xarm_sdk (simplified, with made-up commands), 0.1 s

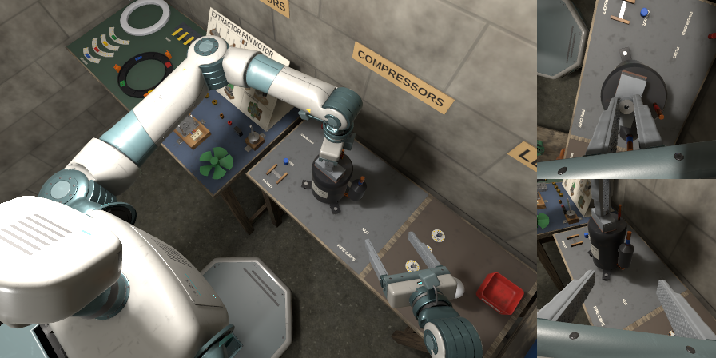R 506 -266 286, 47 64 -61, 80 -59 0, 96. L 590 -9 248, 0 0 -100, 91 42 0, 21. Base. Camera 236 -220 1068, 22 34 -91, 70 -70 -10
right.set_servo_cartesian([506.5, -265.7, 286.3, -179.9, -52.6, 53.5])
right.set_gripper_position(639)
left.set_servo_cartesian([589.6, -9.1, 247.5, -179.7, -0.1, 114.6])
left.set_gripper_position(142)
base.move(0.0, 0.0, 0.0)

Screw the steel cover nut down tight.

right.set_servo_cartesian([506.8, -265.8, 286.2, -179.9, -52.5, 53.4])
left.set_servo_cartesian([590.6, -9.2, 246.6, -180.2, 0.1, 114.7])
left.set_gripper_position(222)
base.move(0.1, 0.0, 0.0)
